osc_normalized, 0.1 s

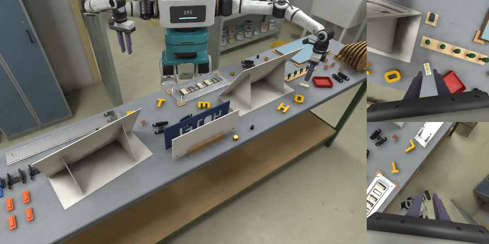R 330 -350 241, 0 0 -100, -52 -85 0, 32. L 426 680 71, 0 0 -100, -78 62 0, 36. Base. Camera 1579 -142 940, -70 5 -71, 8 100 -1

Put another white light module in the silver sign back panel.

[0.000, 0.000, 0.000, 0.000, 0.000, 0.000, 0.50, 0.002, -0.003, -0.077, 0.000, 0.001, 0.035, 0.44, 0.000, 0.000, 0.000]
